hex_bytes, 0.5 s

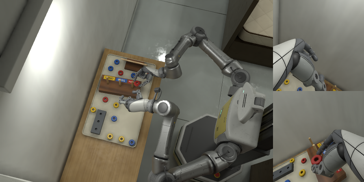R 44 1564 680, -63 58 -51, -63 0 78, 17, tips 15 27 134, 16 73 136, 7 48 68, -12 46 60. L -12 1328 515, -36 57 74, 90 0 44, 27, tips 15 -21 123, 16 -81 124, 7 -47 80, -11 -43 71. Camera 2517, 2 93 37, 100 -2 0

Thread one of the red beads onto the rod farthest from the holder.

71F9596DE7517F5875FB47FA80080C800800800800800800800800800803805802800800800BD3800800800800800800800800800800800800
